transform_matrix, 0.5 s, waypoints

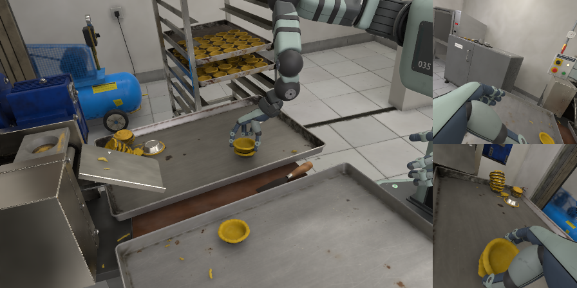R 524 -266 38, 33 23 -91, 57 -82 0, 58, tips 13 7 105, 20 79 106, 5 76 106, -8 34 52. L 480 209 257, 58 -73 -37, -79 -61 -4, 81, tips 13 10 103, 18 -89 104, 3 -89 105, -11 -90 102. Camera 956 505 606, -34 -77 -53, -88 46 -10
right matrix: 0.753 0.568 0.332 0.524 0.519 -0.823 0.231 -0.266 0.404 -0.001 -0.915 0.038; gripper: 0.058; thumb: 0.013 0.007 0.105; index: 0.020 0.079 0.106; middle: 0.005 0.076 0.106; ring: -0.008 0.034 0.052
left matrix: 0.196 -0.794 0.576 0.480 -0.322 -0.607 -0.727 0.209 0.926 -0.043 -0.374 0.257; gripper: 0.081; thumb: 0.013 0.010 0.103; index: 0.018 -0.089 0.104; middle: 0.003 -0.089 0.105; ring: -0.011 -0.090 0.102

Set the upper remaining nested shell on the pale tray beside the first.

right matrix: 0.753 0.568 0.332 0.523 0.519 -0.823 0.231 -0.266 0.404 -0.002 -0.915 0.060; gripper: 0.043; thumb: 0.013 0.013 0.105; index: 0.020 0.075 0.106; middle: 0.005 0.073 0.105; ring: -0.008 0.035 0.049
left matrix: 0.195 -0.794 0.577 0.480 -0.322 -0.607 -0.727 0.209 0.926 -0.044 -0.374 0.257
